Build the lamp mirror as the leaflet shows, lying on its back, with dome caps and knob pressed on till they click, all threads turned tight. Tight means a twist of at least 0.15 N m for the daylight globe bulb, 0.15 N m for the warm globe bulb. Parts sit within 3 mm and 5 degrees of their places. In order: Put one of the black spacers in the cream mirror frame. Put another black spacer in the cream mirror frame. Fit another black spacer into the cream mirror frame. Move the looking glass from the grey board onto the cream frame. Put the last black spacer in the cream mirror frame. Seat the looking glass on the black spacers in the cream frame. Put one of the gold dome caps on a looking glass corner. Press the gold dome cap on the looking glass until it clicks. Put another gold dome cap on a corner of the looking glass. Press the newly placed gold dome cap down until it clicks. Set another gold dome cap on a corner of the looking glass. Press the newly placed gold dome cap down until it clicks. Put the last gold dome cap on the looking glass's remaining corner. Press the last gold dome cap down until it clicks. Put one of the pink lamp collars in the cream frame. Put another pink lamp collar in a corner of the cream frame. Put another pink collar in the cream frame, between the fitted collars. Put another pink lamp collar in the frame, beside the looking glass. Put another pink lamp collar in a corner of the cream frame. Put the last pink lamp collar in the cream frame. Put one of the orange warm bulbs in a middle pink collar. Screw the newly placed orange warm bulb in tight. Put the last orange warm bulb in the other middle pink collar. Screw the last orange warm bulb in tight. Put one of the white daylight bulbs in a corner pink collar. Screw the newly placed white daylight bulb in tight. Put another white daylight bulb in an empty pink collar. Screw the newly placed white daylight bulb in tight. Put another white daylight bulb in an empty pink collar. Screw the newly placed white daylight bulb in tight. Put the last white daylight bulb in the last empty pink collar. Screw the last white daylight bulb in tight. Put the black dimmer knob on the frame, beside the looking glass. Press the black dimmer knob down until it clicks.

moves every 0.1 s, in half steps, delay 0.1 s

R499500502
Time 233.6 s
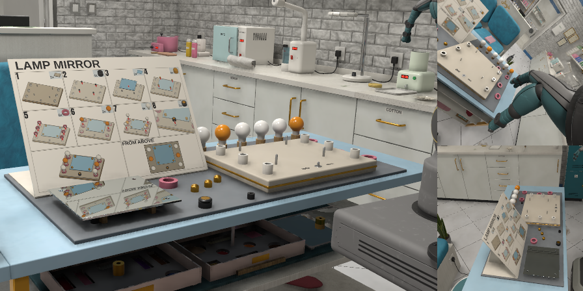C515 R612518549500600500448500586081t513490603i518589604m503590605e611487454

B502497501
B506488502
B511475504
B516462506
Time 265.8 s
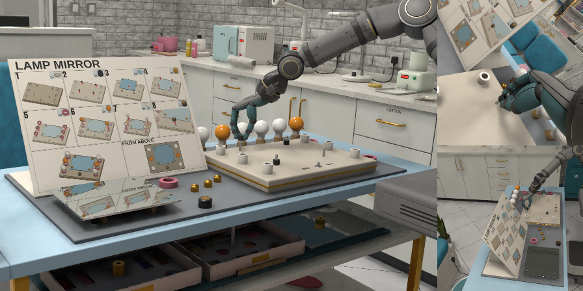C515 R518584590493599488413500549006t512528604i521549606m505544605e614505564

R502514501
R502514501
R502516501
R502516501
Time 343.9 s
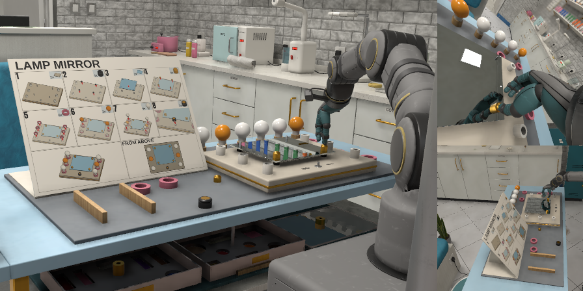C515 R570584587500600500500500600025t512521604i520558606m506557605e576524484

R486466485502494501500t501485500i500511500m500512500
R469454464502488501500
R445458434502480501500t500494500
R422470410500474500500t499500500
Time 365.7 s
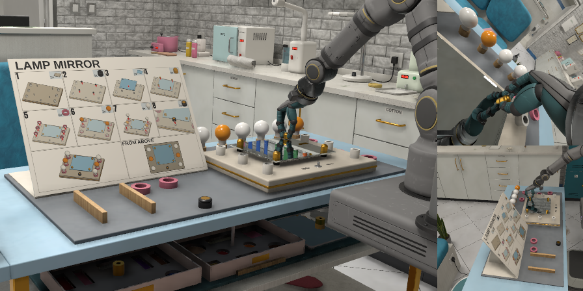C515 R550587612500600501449500586010t512525604i520547606m506549605e600494537

Rt501510498m499495498
Rt502511497i499495498
Rt501509498i499496499
R500500500t500503499i500498499m500498499
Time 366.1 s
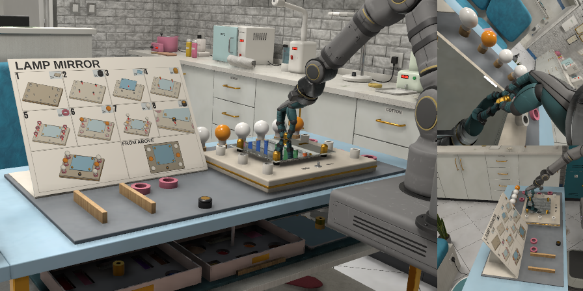C515 R550587612500600501449500586010t512525604i520546605m505549605e600494537

Rt500499500i500501500m500501500
R500498500t500498500
R500496500t500498500i500502500m500502500
R500490500t500498500i500502500m500503500
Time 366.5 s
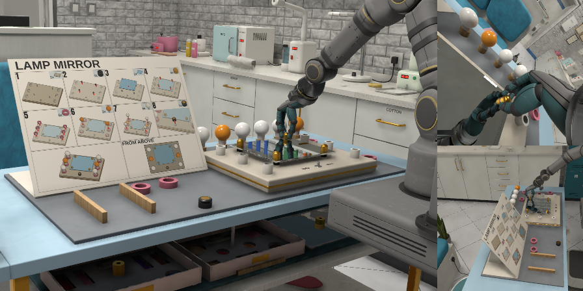C515 R550587612500600500449500586013t512523604i521548606m505550605e600494537

R500484500t500495500i500506500m500507500
R499476502t500496500i499510500m501507500
R501472504t500499500i499508500
R495476515m500502500
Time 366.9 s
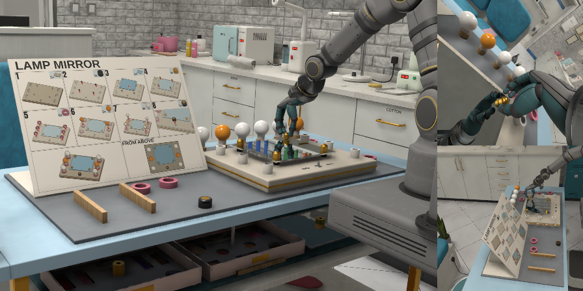C515 R549584612500600501449500586024t512519604i520555606m505557605e600493536

R490484526i500501500
R488496528
R492506519
hold
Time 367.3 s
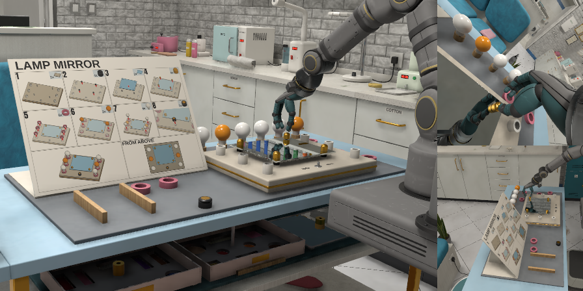C515 R548582615500600500449500586025t512521604i520558606m505558605e601494538

hold
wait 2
R500502500
R500508500
R500512500t501500500
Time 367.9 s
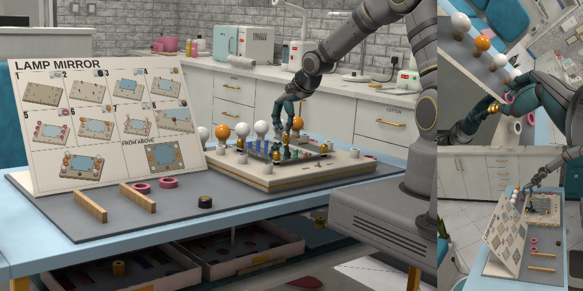C515 R548583615500600501449500586025t512521604i520558606m505558605e600495539

R500514500
R501514502498500499500
R501514502t501502501
hold
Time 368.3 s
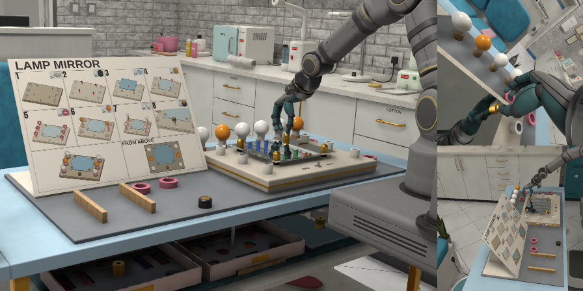C515 R548584615500600500449500586026t512520604i520558606m505558605e600495539

Rt502503501
R500516500
hold
R499516502t502503500
Rt502503499
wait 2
R501496502t503501500i500502500m500502500
R501474502501504502500t503495500i500507500m500507500
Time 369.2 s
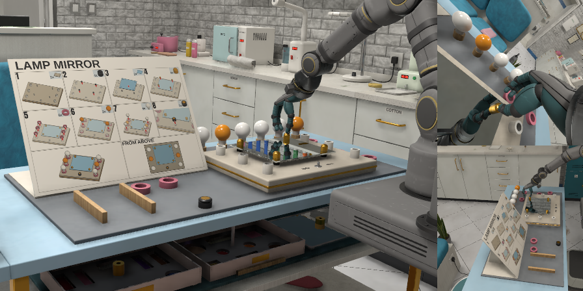C515 R548584615501600500449501586026t512520604i520558606m505558605e600495539

R501452511501518502500t503487500i500513500m500513500
R501436517501538502500t500481500i500516500m500516500
R504442530500568500500t499486500i500513500
R504456543500594500500t498492500
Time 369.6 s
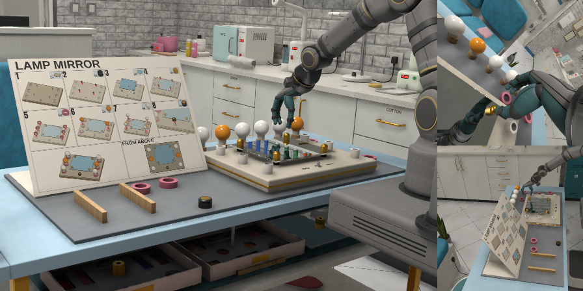C515 R548578616500600500456500590047t515510605i520570606m505570605e599494536

R505472554501612498500
R505486560502622499500
R505506560503622497500
R506528556503618497500
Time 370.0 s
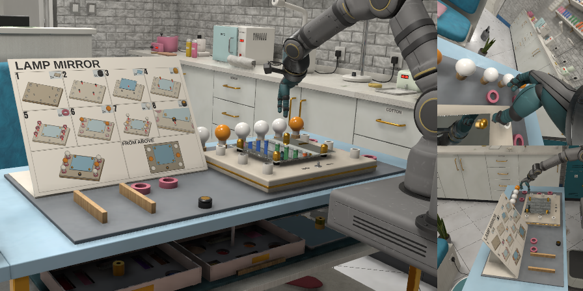C515 R549573623499600498509502600062t513502605i520577606m505576605e587497535

R505558545502600499500
R504578535502576499500
R503582520502548499500
R503570511
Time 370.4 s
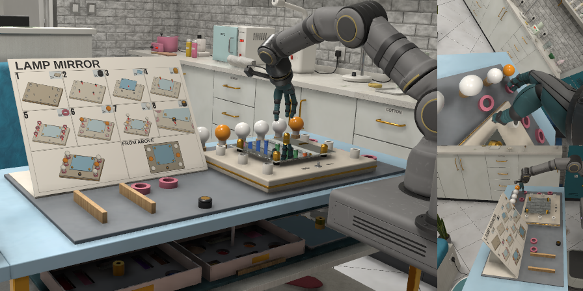C515 R549579631500600499562501578062t513502605i520577606m505576605e574513544

R503544505500510500500
hold
hold
R500502500
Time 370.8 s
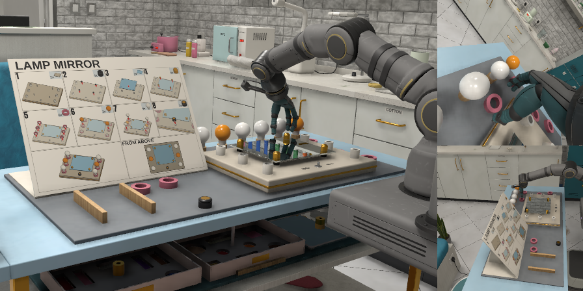C515 R549588633500600500570500571062t513502605i520577606m505576605e572520547

hold
hold
R500522500t500504500i500497500m500495500
R500544500
R501562498t500504500i500497500m500495500
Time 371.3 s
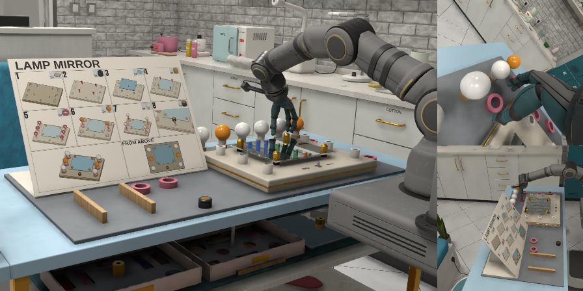C515 R549589633500600500570500571061t513502605i520576606m505575605e572521547

R500560500t500504500i500497500m500495500e495524511
R502544501t500504500i500497500m500495500e498518508
Rt500504500i500496500m500495500e500510506
R502508501t500504500m500495500
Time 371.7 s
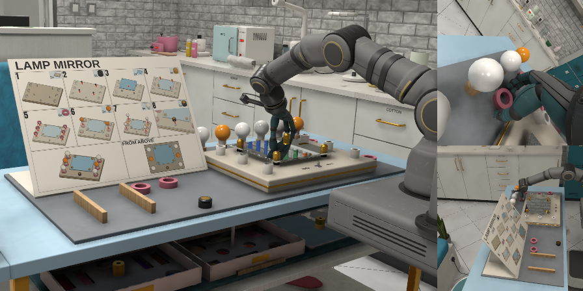C515 R549598633500600500570500571051t513507605i520572606m505568605e571524549

Rt500504500i500496500m500495500
Rt500504500i500496500m500495500
Rt500504500i500496500m500495500
Rt500504500i500495500m501495500
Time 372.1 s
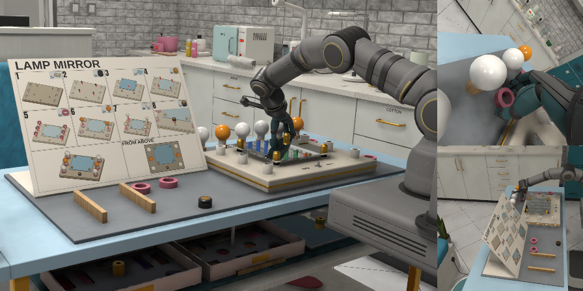C515 R549599633500600500570500571041t513512605i520568606m505563605e571525549

Rt500504500i500495500m501495500
Rt500499500i500494500m500500499
Ri500494500
Ri500494500
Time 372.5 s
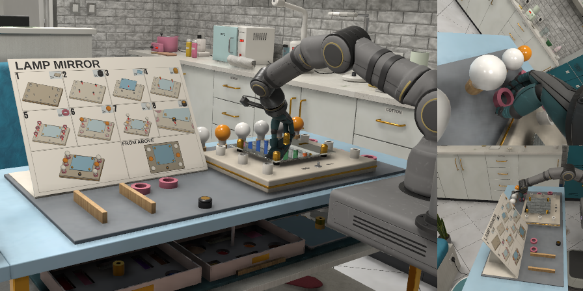C515 R549599633500600500570500571036t513513605i520562606m506560606e571525549

Rt500506499i500497499m500497499
R500488500t501515498i499495499m500494499
R500468500t501522496i499492498m500491498
R499434498501496498500t502521496i499491498m500491498
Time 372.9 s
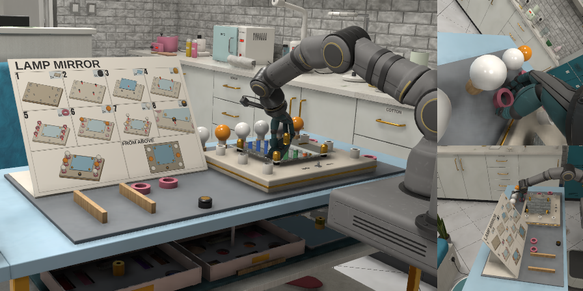C515 R549599633500600500570500571034t513513604i520560606m505559604e571525549

R493400489501490498500t502520495i499488497m500490497
R480382475502476501500t501517497i498490498m500491498
R464382454500458500500t501514497i498491498m500493498
R445404432500438500500t501516497m500492498
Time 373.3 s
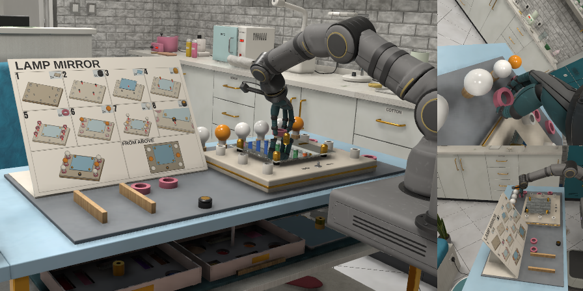C515 R548587631500600500567500574032t513515604i521560606m505559605e572518546

R432436413500422500500t502519496i499490497m500491497
R425466403500414500500t502521495i499489497
R421486400500408500500
R418496397498406499500
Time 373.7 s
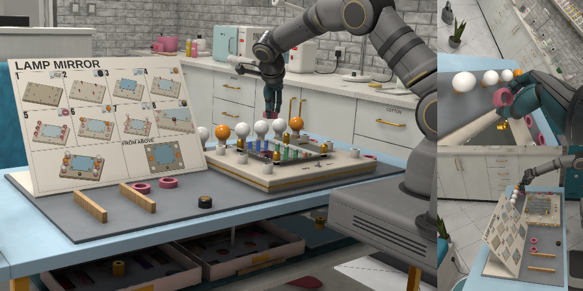C515 R538574620500600501535499594032t513514605i520560605m506558605e577503534

R417498398498406499500m499491497
R417500398498406499500
R419500399499406502500
R419500399499406502500
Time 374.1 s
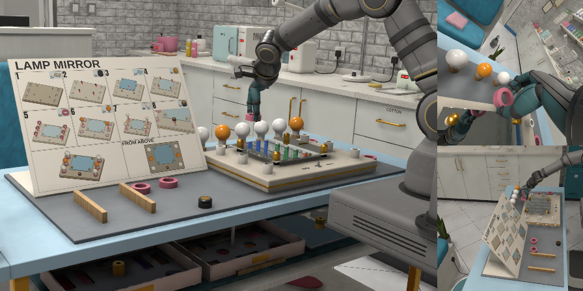C515 R525574603501600500484500599032t513515604i521560605m505558605e583495527

R419504399499408502500
R424514405500412500500
R429532414498420499500
R446548436498438501500
